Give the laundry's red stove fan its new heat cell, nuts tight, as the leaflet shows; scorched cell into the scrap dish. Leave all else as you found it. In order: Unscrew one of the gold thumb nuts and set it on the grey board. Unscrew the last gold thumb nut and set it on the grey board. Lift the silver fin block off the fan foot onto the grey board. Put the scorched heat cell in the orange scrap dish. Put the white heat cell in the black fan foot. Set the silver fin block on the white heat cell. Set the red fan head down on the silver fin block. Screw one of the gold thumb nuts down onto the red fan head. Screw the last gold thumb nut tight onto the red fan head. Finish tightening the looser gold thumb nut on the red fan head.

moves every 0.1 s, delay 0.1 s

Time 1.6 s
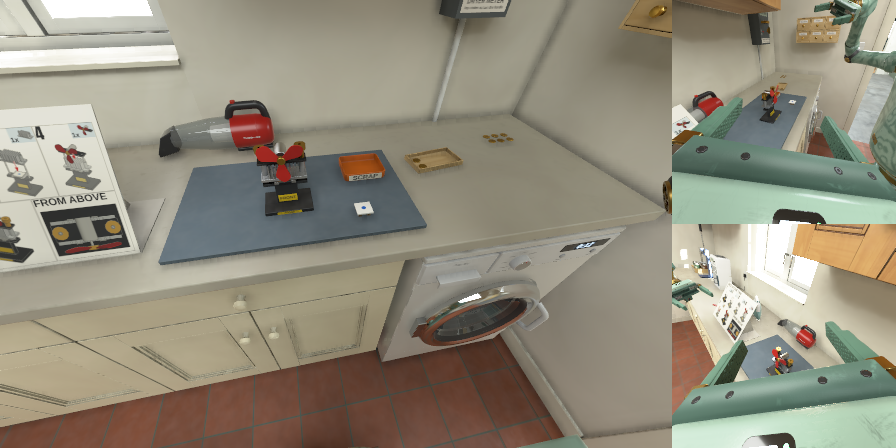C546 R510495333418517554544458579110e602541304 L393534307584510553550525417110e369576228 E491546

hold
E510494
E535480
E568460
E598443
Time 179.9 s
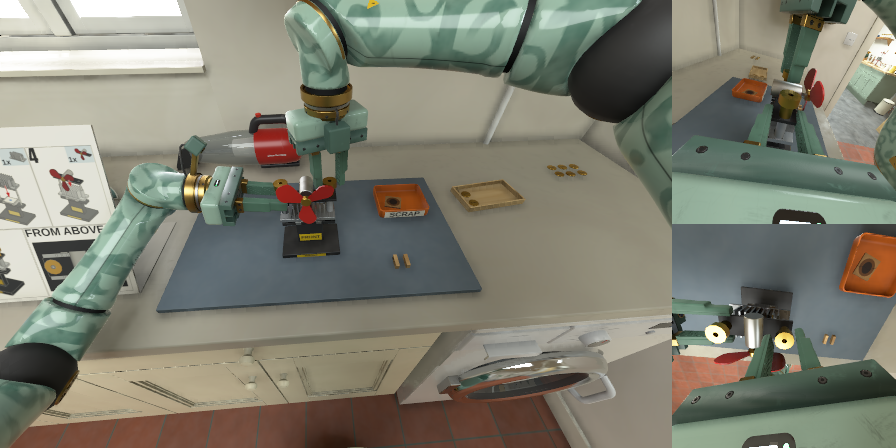C546 R495568344500600500587500549031e559513309 L475575343599515509509500400031e400591273 E495546

R501499499500443500500
R500499499500443500500
R500499499500443500500
R500499500500443500500
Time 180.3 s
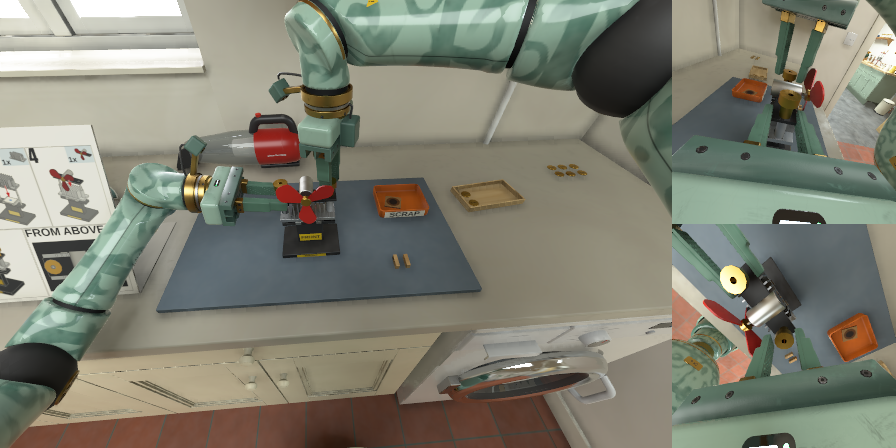C546 R495569344500600500522500598031e558511309 L475575343599515509509500400031e400591273 E495546

R500499500500443500500
R500500499499443500500
R500500499499443500500
R500499499500443500500
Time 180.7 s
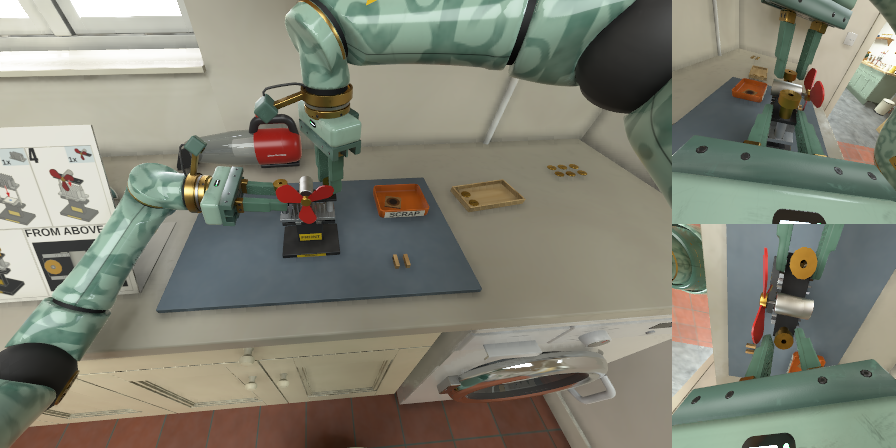C546 R495569344500600500442500582031e558510308 L475575343599515509509500400031e400591273 E495546

R500499499500443500500
R501499499500443500500
R500499500500448500500
R500499500500466499500
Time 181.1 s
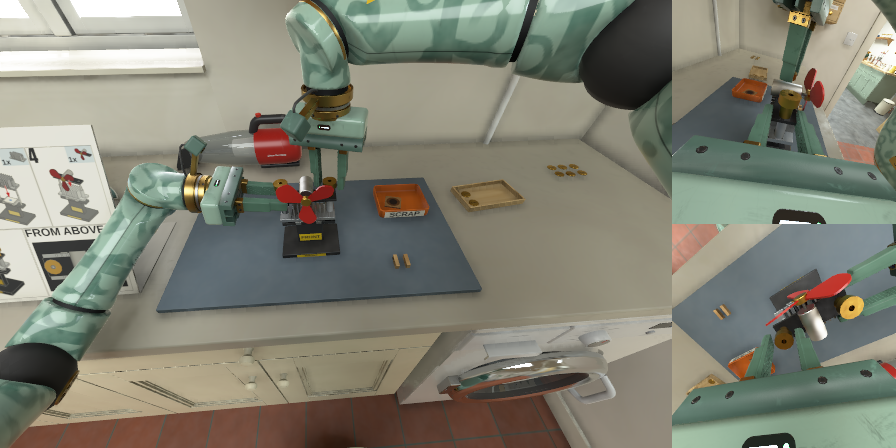C546 R495569344500600500401500513031e558509308 L475575343599515509509500400031e400591272 E495546

hold
R500500499500498500500
R500500499500500500469
hold
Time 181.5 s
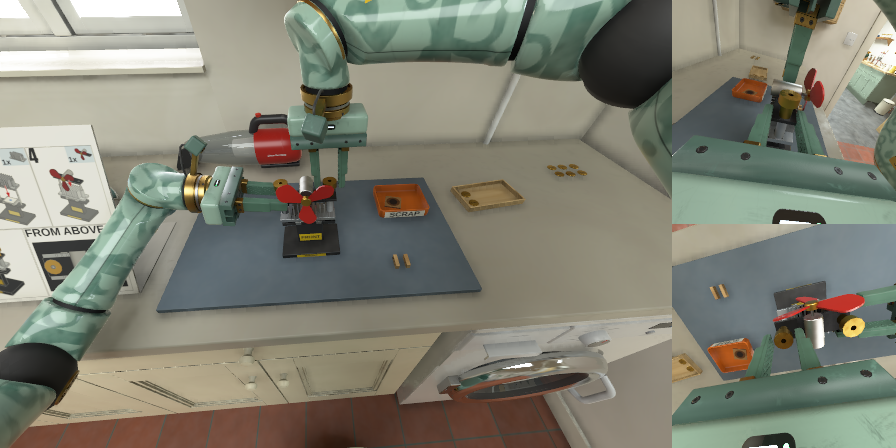C546 R495569344500600500400500492028e558509308 L475575343599515509509500400031e400591273 E495546

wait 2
R500499499500501500500
R500499499500505500500
R500499499500512500500
R500499499500529500500
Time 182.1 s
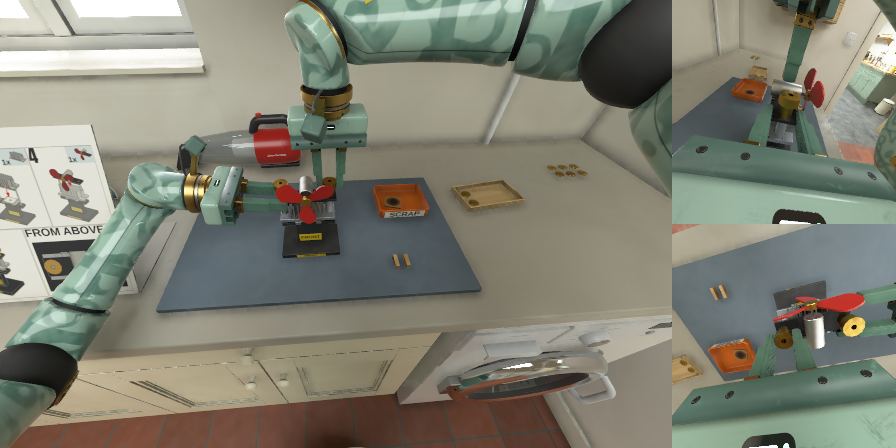C546 R495569344500600500400500495024e558509308 L475575343599515509509500400031e400591272 E495546

R500499499500546500500
R500499499501554500500
R500499499501557500500e502505502
R500499499501557500500
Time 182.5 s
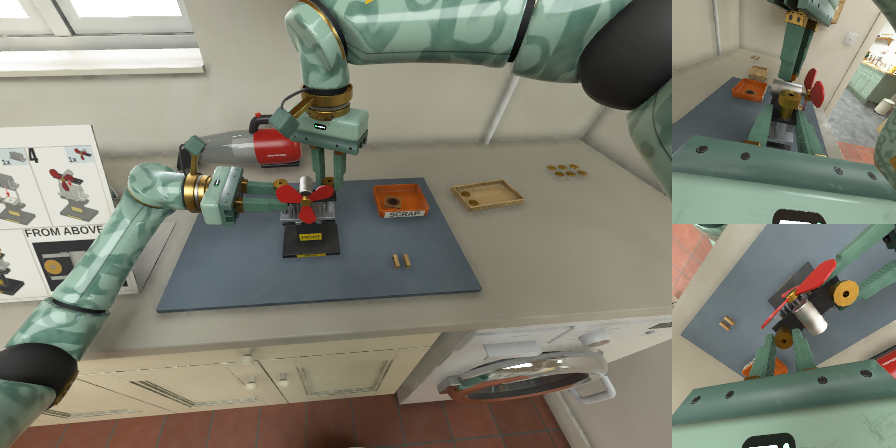C546 R495569344500600500414500550024e558510308 L475575343599515509509500400031e400591272 E495546

R500499499500557501500
R500499499501557501500
R500499499501558500500
R500499499501558500500
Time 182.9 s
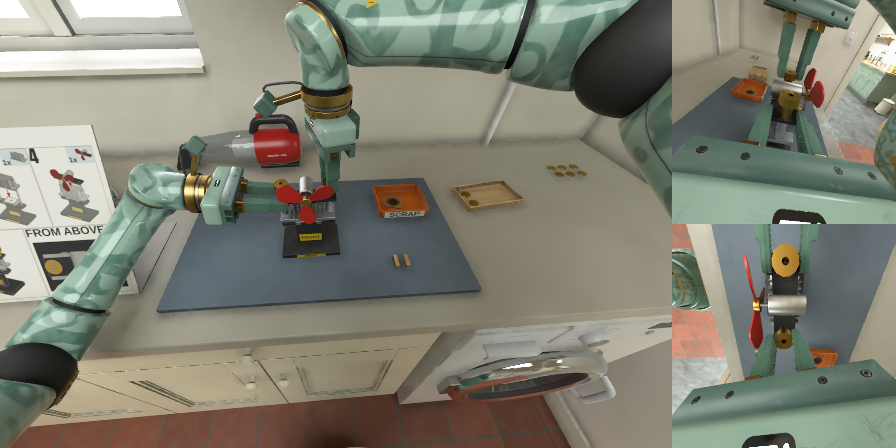C546 R495569344500600500479500598023e558512309 L475575343599515509509500400031e400591272 E495546

R500499499501557500500 L500499499500500499500
R500499500501557500500
R500499500501558500500
R500500500501557500500
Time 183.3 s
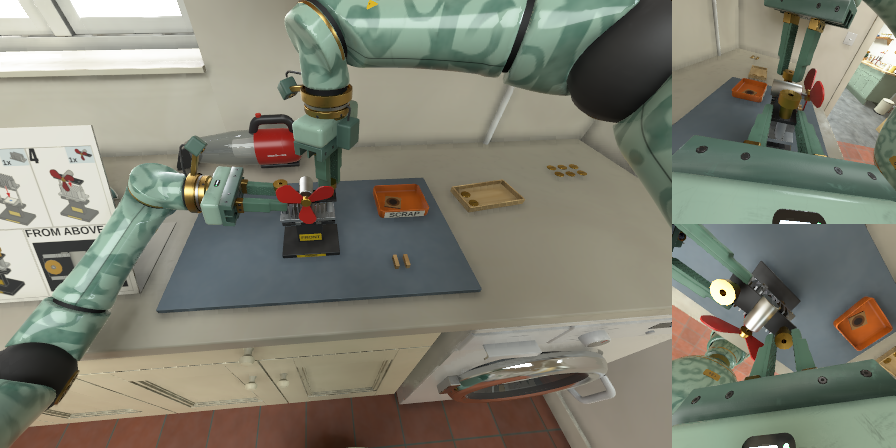C546 R495569344500600500559500581023e558513309 L475575343599515508509500400031e400591273 E495546

R500500500501557500500
R500499500501557500500
R500499500501557500500
R500499500501557499500
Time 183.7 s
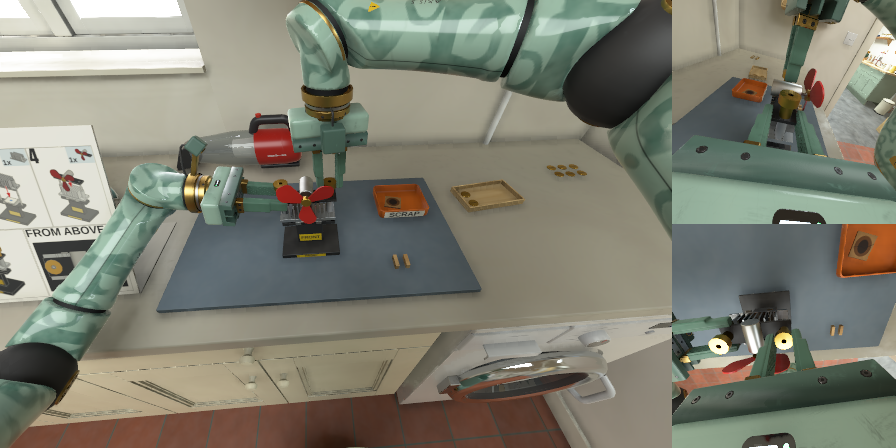C546 R495569344500600499599500511023e559514310 L475575343599515509509500400031e400591273 E495546

R500499499501555499500
R500499499501542499500
R500500499501528500500
R500499499500521500500
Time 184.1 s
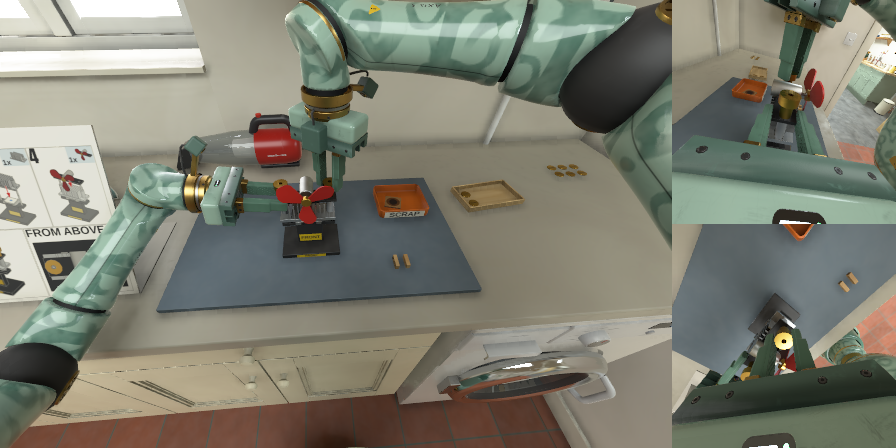C546 R495569344500600500581500441023e559516310 L475575343599515509509500400031e400591272 E495546

R500499500500520500500
R500499500500494500500
hold
hold
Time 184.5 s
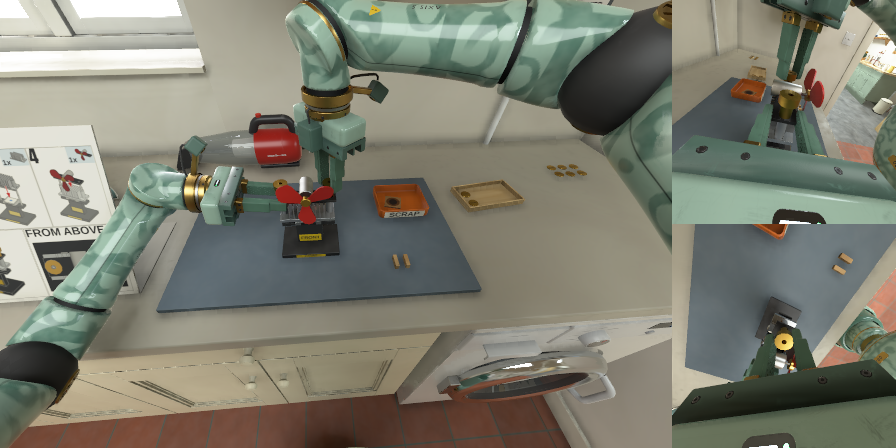C546 R495569344500600500571500430023e559516310 L475575343599514508508500400031e400591273 E495546

hold
hold
R499499498500517500500
R499499498500534500500
R500499500501544500500
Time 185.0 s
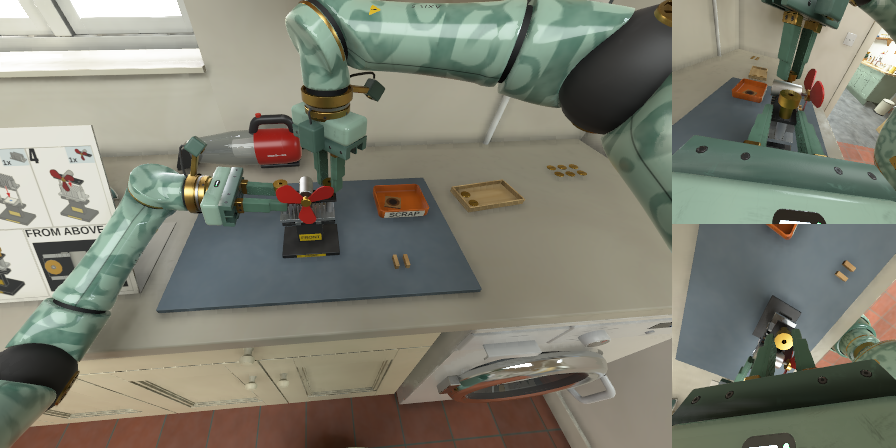C546 R495569343500600500570500429023e559516310 L475575343599514508508500400031e400591273 E495546

R500499500501545500500
R500500500500543501500
R500500500500537501500
R500500500500527500500
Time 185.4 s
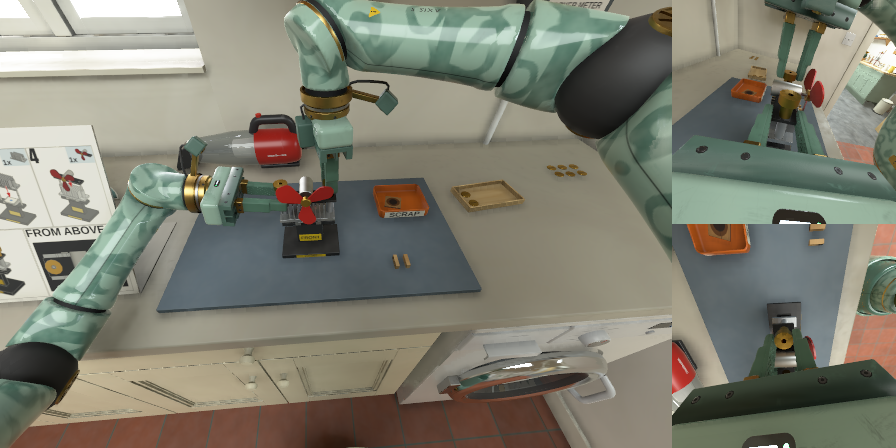C546 R495569343500600500516500401024e560518311 L475575343599514508508500400031e400591273 E495546

R500500500500518500500
R500500500500511500500
hold
R501500500501503500500
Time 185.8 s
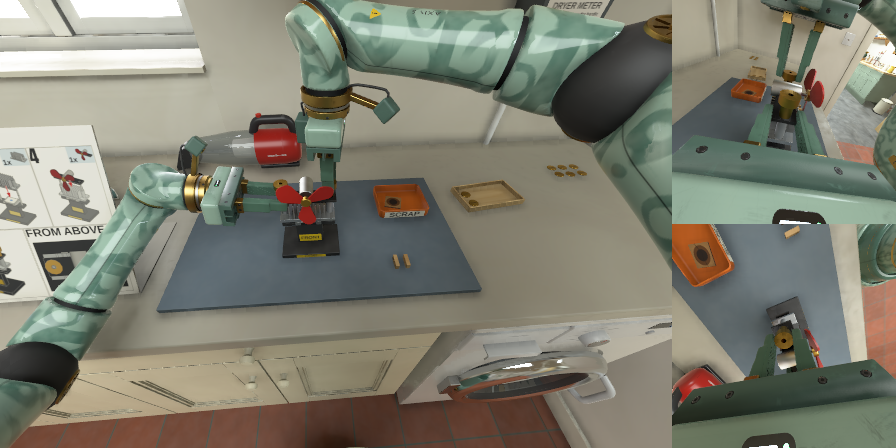C546 R495569343500600500490500401024e560518311 L475575343599514508508500400031e400591273 E495546

hold
hold
R501500500500502500510
R501500500500502500507
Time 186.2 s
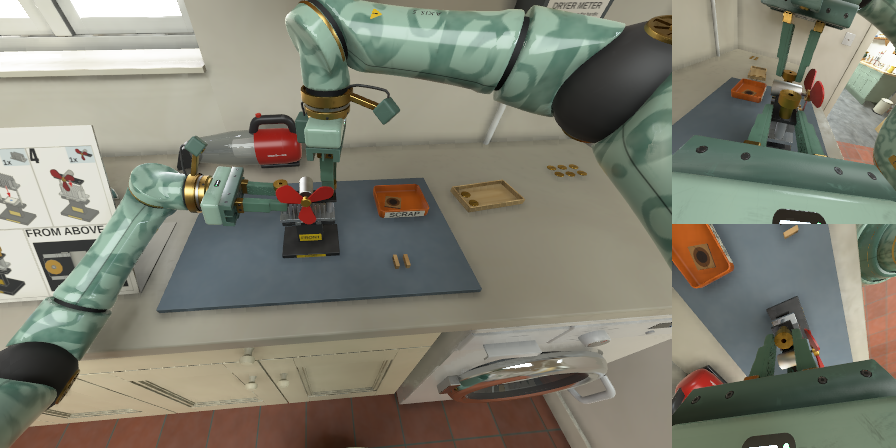C546 R495569343500600500489500401024e560518311 L475575343599514508508500400031e400591273 E495546

R500498499500497500500
R500492499500477500500
R500485499500457500500
R500482499501446500500
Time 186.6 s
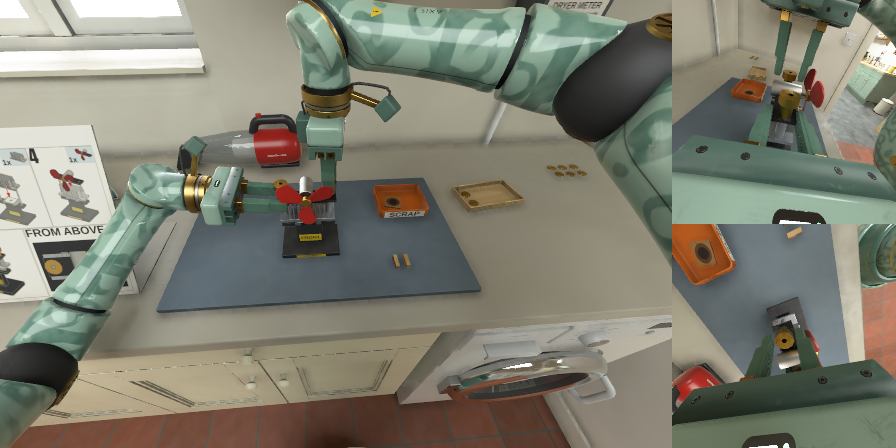C546 R495568344500600500500500400031e560517311 L475575343599514508508500400031e400591273 E495546

R500482499501444500500
R499483500500444499500
R498485500500444499500
R494490499500444500500
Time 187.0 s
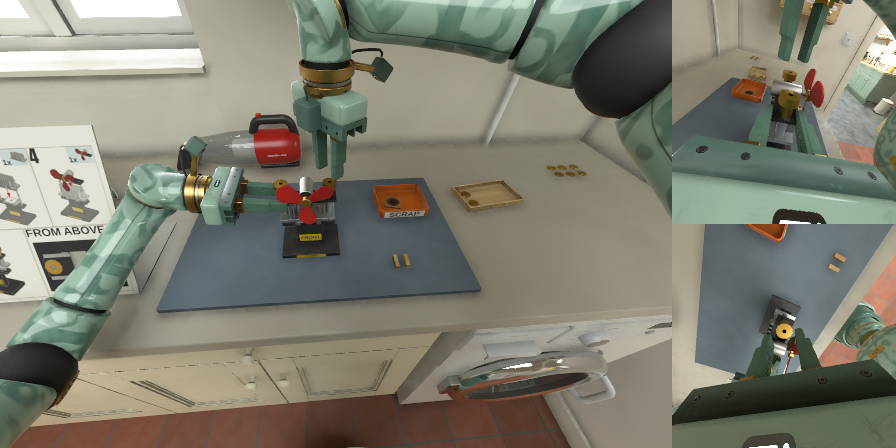C546 R495561344500600500572500431031e558511309 L475575343599514508508500400031e400591273 E495546

R490494498500444500500
R487497498500444500500
R486498498500443500500
R486500498500443500500
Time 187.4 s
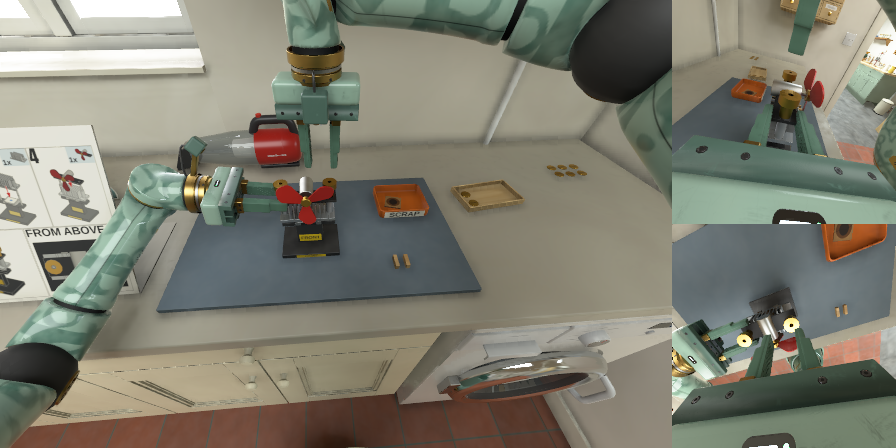C546 R491558343500600500600500505031e554508307 L475575343599514508508500400031e400591273 E495546

R486500498500444500500
R486499498500444500500
R486499498500444500500
R486499498500444500500
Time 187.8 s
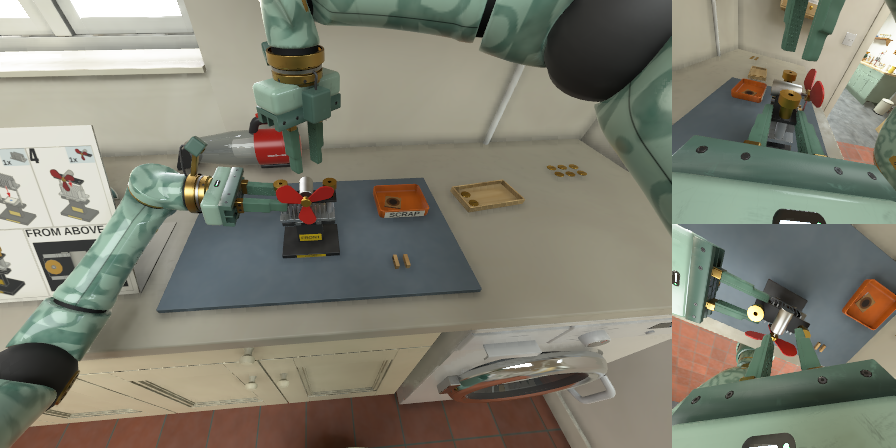C546 R485558343500600500564500577031e548507306 L475575343599514508508500400031e400591273 E495546

R486499498500444500500
R486499498500444500500
R487499498500444500500
R487500498500444500500
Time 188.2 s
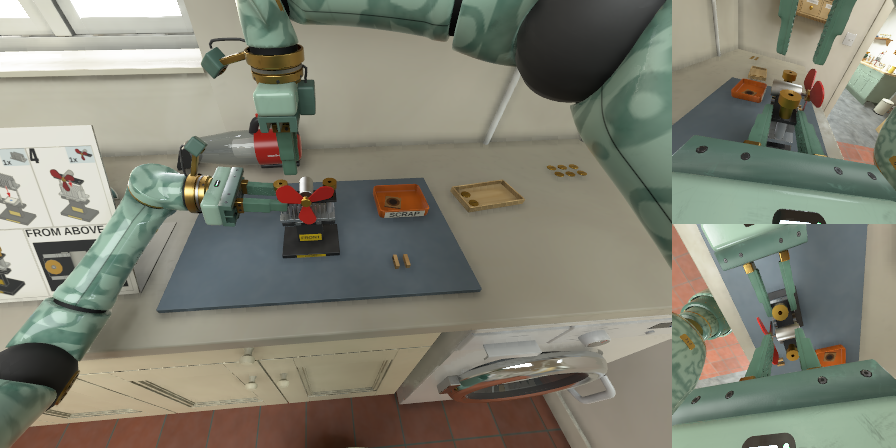C546 R479558342500600500487500599031e541507305 L475575343599514508508500400031e400591273 E495546

R487501498500444500500
R491504499500444500500
R495508499500444500500
R498511499500445500500
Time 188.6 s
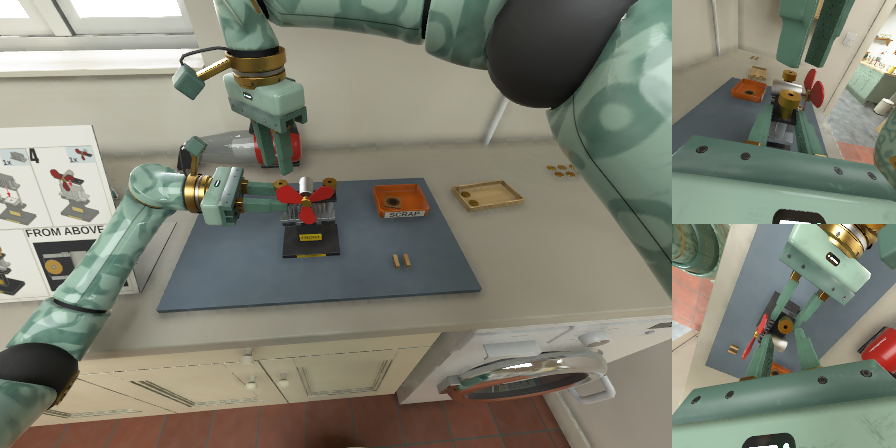C546 R474558342500600500418500558031e536508304 L475575343599514508508500400031e400591273 E495546

R500512499500448500500
R500508500500467500500
R500503499
hold
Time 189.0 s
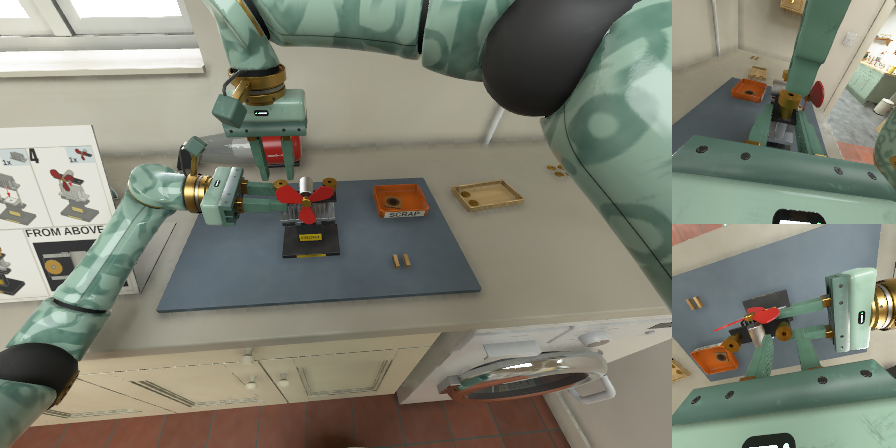C546 R473563342500600500400500493031e536510305 L475575343599514508508500400031e400591272 E495546

hold
R501504500
R501510500
R501512500
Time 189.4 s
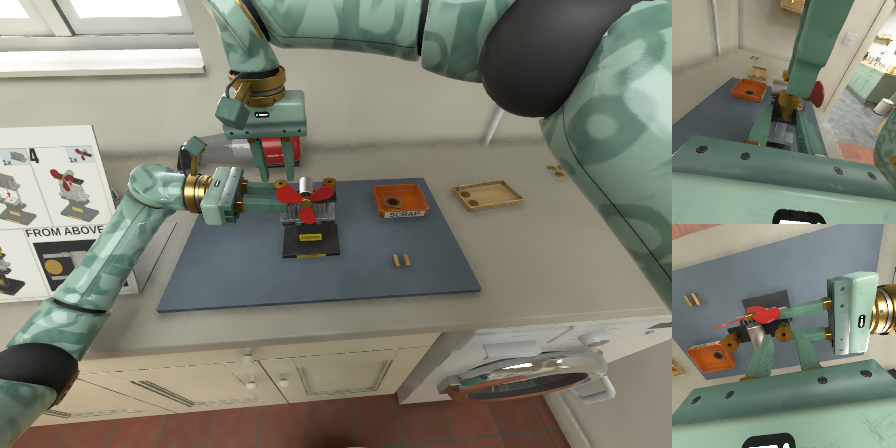C546 R473564342500600501400500492031e536510305 L475575343599514508508500400031e400591273 E495546

R500510500
R500506500500500499500
R500503499
R501501499500500500500
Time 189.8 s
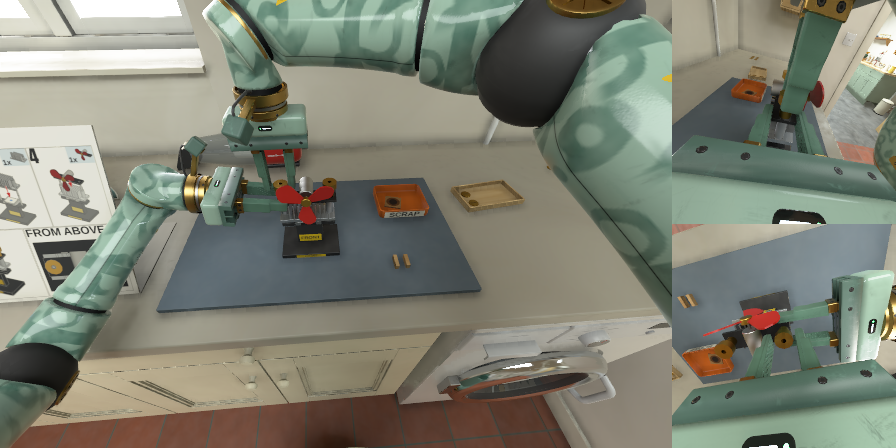C546 R473568342500600500400500492031e536512306 L475575343599514508508500400031e400591273 E495546

R501500499500500500469
hold
R500499500500500500500
hold
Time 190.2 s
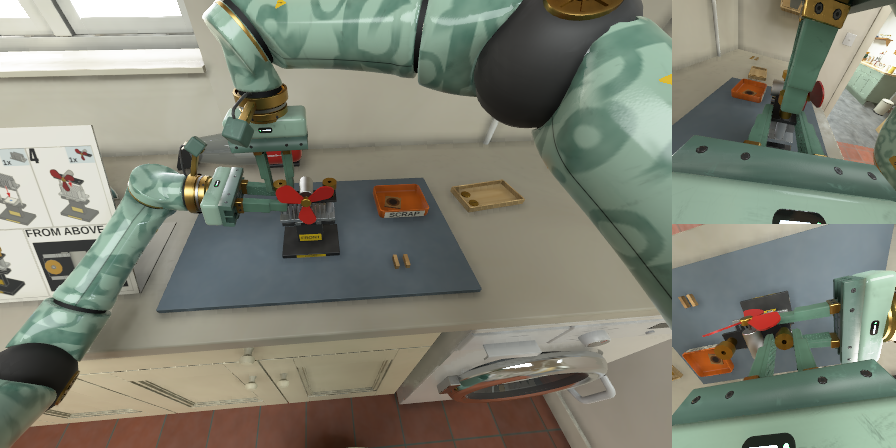C546 R474569342500600500400500492024e536512306 L475575343599514508508500400031e400591272 E495546

R500499500500501500500
R500499499500504500500
R500499499500511500500
R500499499500529500500
R500499500500547500500
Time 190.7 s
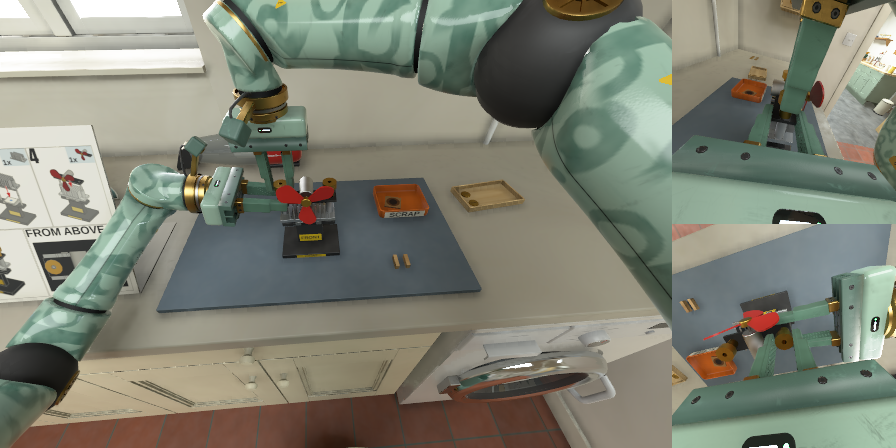C546 R474569342500600500400500499024e536512306 L475575343599514508508500400031e400591272 E495546

R500499500501555500500
R500499499501557500500e503505502
R501499499501557500500
R501499499501557501500
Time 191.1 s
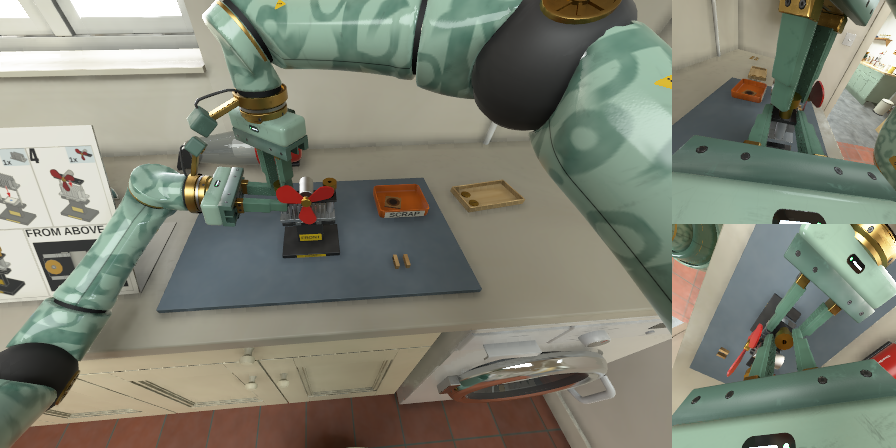C546 R473569342501600500426500567024e536513306 L475575343599514508508500400031e401591272 E495546

R501499499501558500500
R501499499500557500500
R501499499500557500500
R501499498501558500500
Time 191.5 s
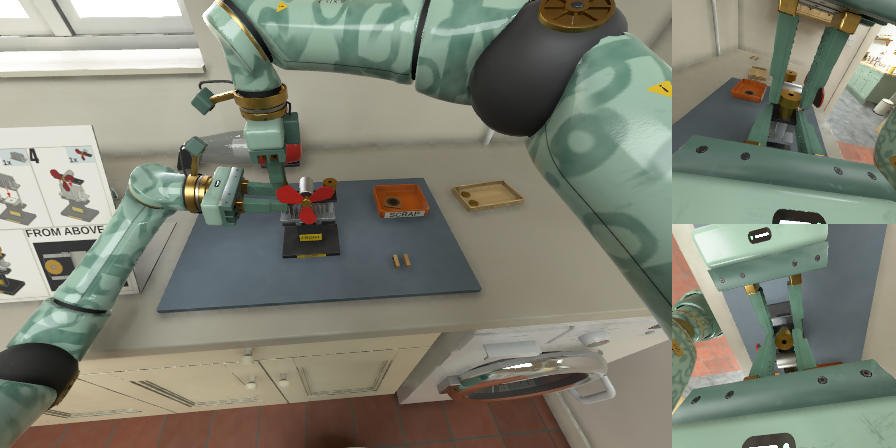C546 R473569342500600500499500600024e537514307 L475575343599514508508500400031e401591272 E495546

R501499498501558500500
R501499498500558500500
R500499498500557500500
R500500498500557500500
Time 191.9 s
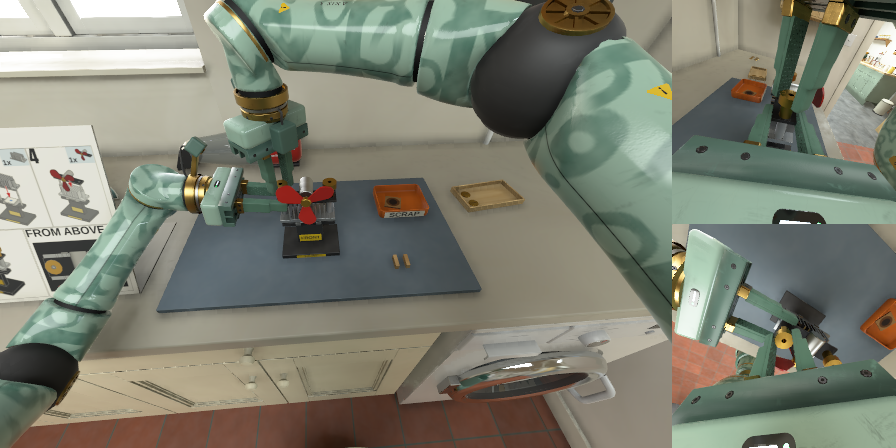C546 R474569342500600500574500567023e537515307 L475575343599514508508500400031e400591272 E495546

R500500498501557500500
R500499499501558500500
R500499499500558500500
R500499499500558500500
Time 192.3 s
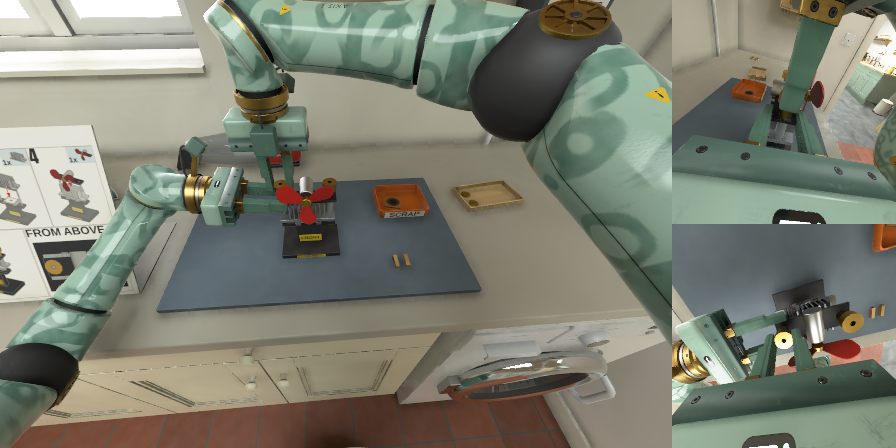C546 R474569342500600500600500491023e537516308 L475575343599514508508500400031e400591272 E495546

R500499498500557500500
R500499499501558500500
R500499499500491500500 L500499499500499500500
hold
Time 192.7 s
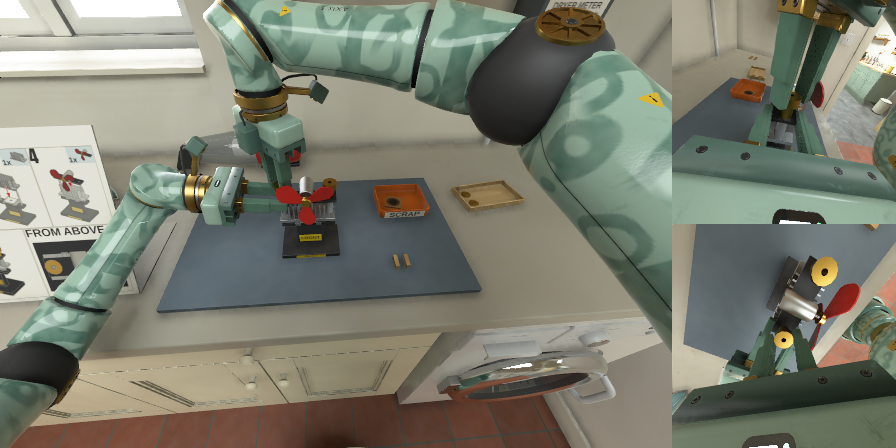C546 R474569342500600500561500421025e537517308 L475575343599514507507500400031e401591273 E495546

L500499499500500500500
hold
hold
R501499499500517500500
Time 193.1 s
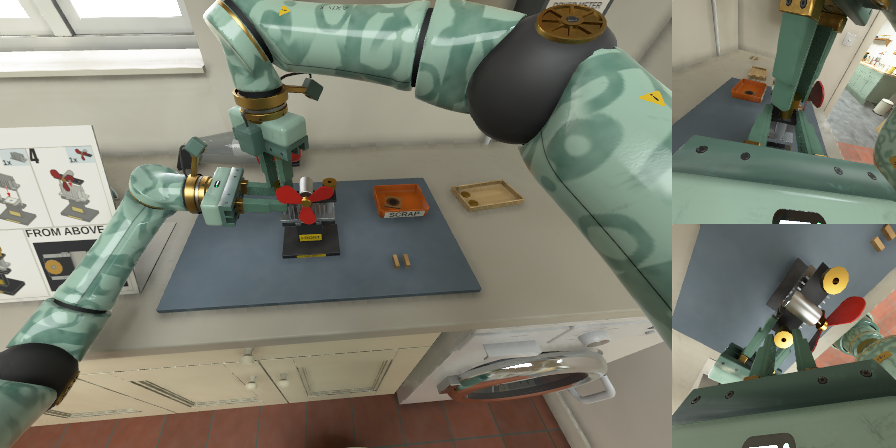C546 R473569342500600500581500442024e537517308 L475575343599514508508500400031e400591272 E495546

R500499499500534500500
R500499499500543500500
R501499499500543500500
R501499499500540500500
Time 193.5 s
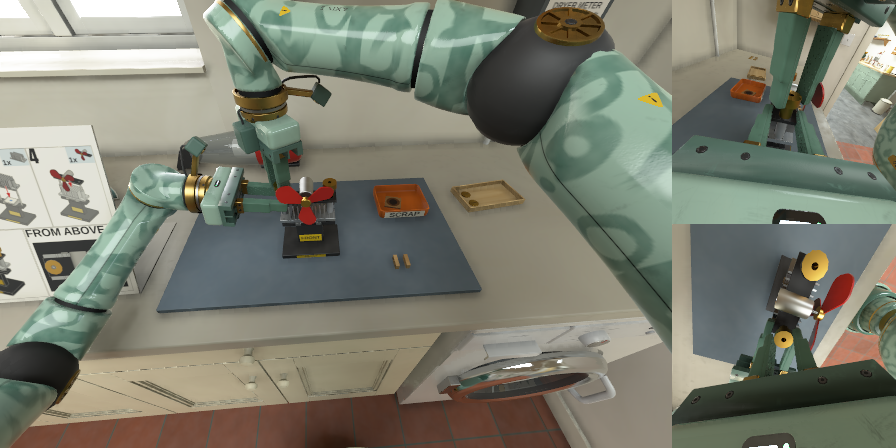C546 R473569342500600500553500415025e537517308 L475575343599514507507500400031e400591273 E495546

R501499499500535500500
R500500499500527500500
R500500499500520500500
R500499499500511500500
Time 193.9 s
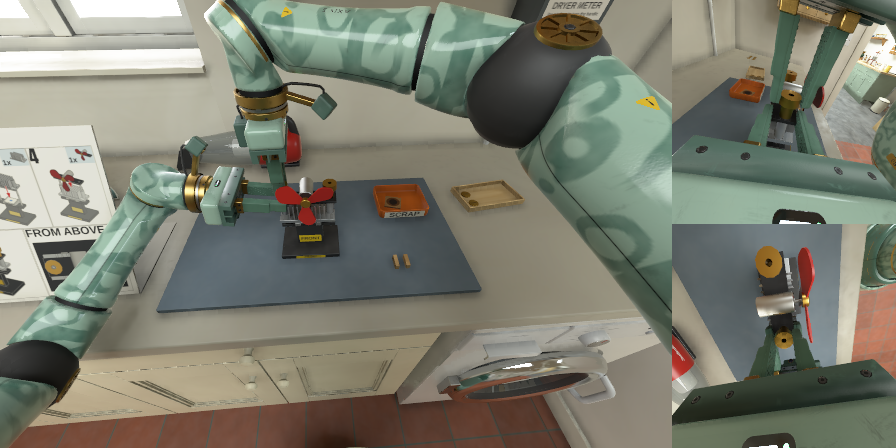C546 R474569342500600500507500400024e538518308 L475575342599514506506500400031e401590273 E495546

hold
hold
R500499499500501500510
R500499499500501500507
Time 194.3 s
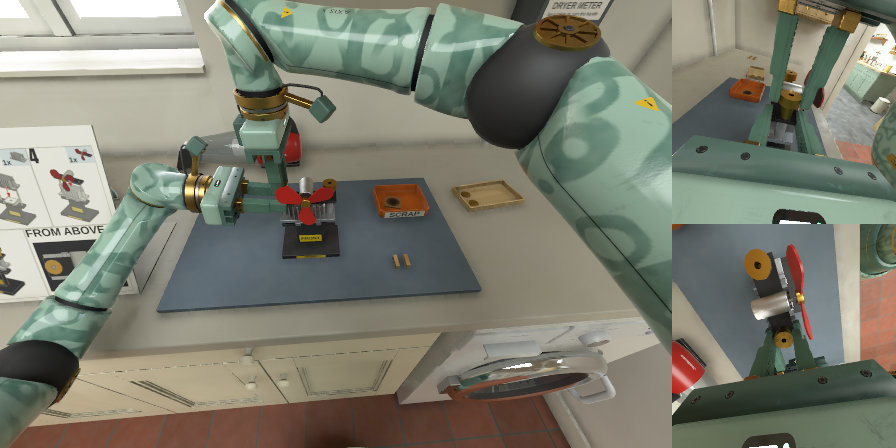C546 R474569342500600500498500400024e538518308 L475575342599514506506500400031e401590273 E495546

hold
hold
R500497500 L500499500500500500510
R500485500
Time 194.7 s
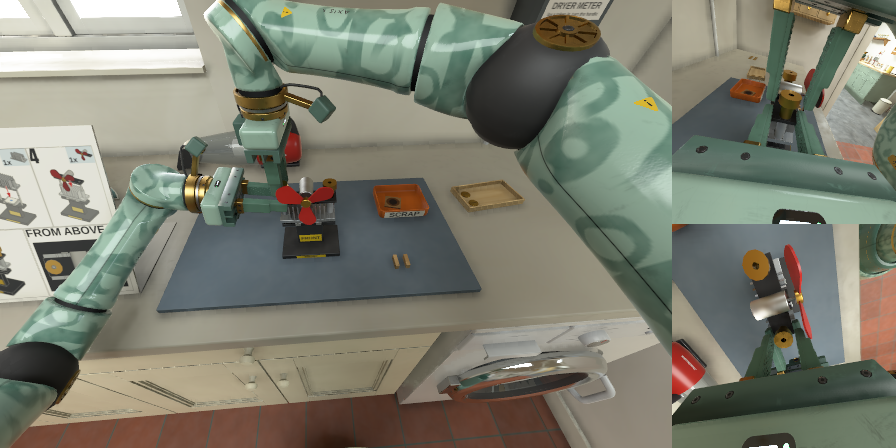C546 R473568342500600500498500400031e538518308 L475575342599514507507500400031e400591273 E495546

R502472499501497500503 L498499499500499500500
R510471495503483503500 L491499498500493501500
R519477492506468506507 L482498497500487502500
R526486491509459507500 L476495496500484501500
